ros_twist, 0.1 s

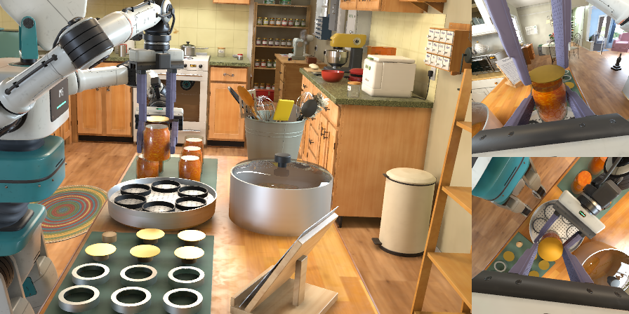R 405 -86 280, 0 0 -100, 86 51 0, 64. L 406 -105 200, 0 -94 -34, -100 -1 0, 72. Camera 496 -1515 561, 8 96 -26, 100 -7 5

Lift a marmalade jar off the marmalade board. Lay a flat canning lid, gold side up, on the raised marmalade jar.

right_twist: {linear: {x: 0.003, y: 0.001, z: -0.025}, angular: {x: 0.00, y: 0.00, z: 0.00}}
right_gripper: {position: 0.084}
left_twist: {linear: {x: 0.000, y: 0.000, z: 0.000}, angular: {x: 0.00, y: 0.00, z: 0.00}}
left_gripper: {position: 0.062}
